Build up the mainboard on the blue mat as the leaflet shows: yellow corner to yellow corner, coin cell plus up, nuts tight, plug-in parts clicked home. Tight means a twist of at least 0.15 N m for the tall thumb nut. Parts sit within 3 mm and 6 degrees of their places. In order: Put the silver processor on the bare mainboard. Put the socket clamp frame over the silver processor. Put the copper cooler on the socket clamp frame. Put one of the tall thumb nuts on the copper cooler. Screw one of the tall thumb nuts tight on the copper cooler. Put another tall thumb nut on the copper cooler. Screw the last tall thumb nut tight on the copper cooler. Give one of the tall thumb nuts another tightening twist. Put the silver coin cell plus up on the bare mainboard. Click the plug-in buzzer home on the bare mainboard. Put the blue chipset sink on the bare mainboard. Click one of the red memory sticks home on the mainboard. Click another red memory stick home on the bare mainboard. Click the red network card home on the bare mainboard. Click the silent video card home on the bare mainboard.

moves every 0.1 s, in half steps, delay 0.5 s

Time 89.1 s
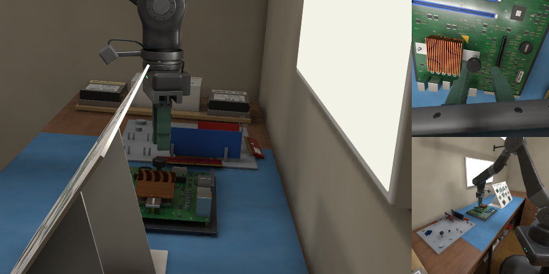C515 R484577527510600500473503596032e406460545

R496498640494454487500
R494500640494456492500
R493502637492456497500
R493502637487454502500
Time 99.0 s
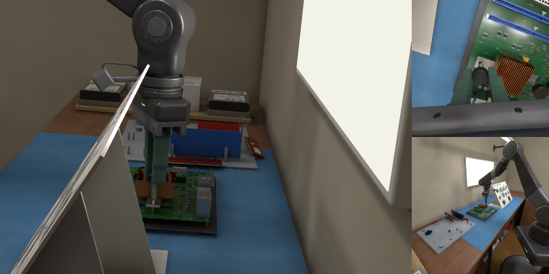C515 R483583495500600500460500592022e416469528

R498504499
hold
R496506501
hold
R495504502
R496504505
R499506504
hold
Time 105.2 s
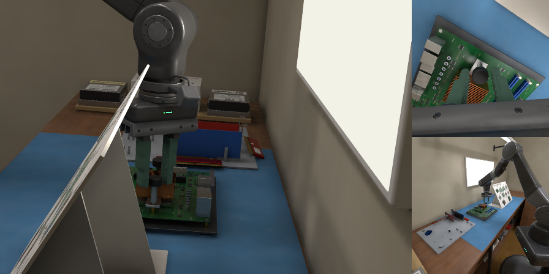C515 R483585495500600500431500428031e417470528

R498500499500392500500
R498500499500392500500
R498498499500418500478
R497498501498460499500
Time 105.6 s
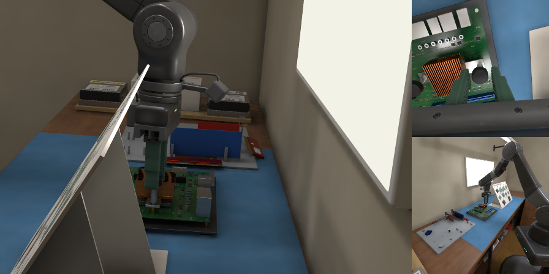C515 R483585495500600500504500400031e417470528

hold
hold
hold
hold
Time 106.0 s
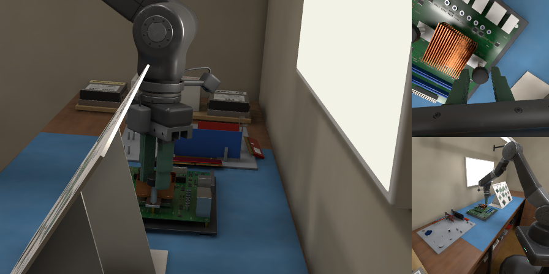C515 R483585494500600500574500433031e417470528

R497498501500526500500
R497498501500568500500
R497498501501596498500
R497498501501606498500
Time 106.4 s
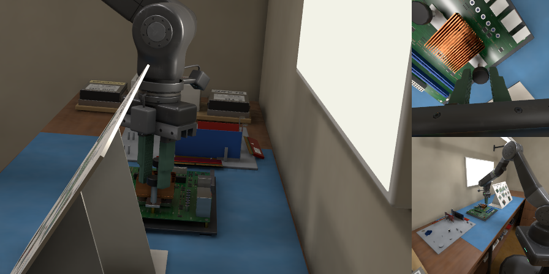C515 R483585495500600499580499441022e417469528

R498498499500608500500
R498498499500608500500
R498498499500608500500
R498498499500608500500
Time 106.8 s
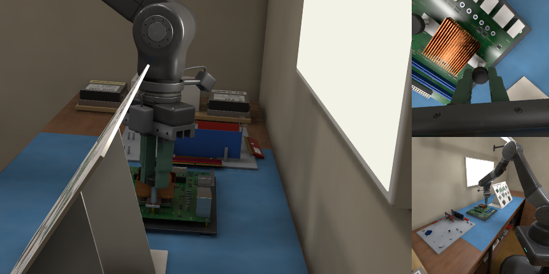C515 R483585495500600499556499417022e417469528

R498496499500606500500
R498496499500606500500
R498496499498608499500
R498496499498608499500
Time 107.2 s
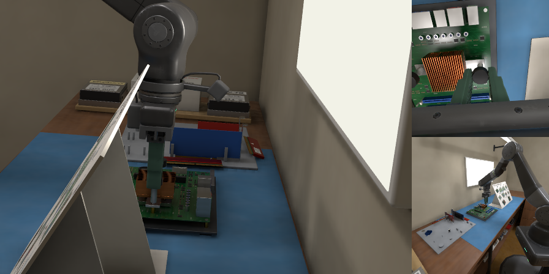C515 R483585495499600499479499402022e417470528

R498496499498608499500
R498496499500608500500
R498496499500608500500
R498496499498606499500
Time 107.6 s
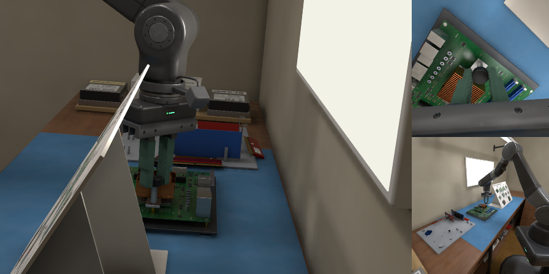C515 R483585495499600500415499448022e417470528

R498496499498606499500
R498496499500608500500
R497496501500608500500
R497496501498608499500
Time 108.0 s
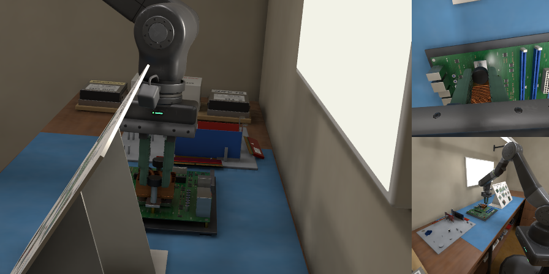C515 R483585495499600501403499526022e417470527

R497496501500584500500
R497496501500540500500
hold
hold
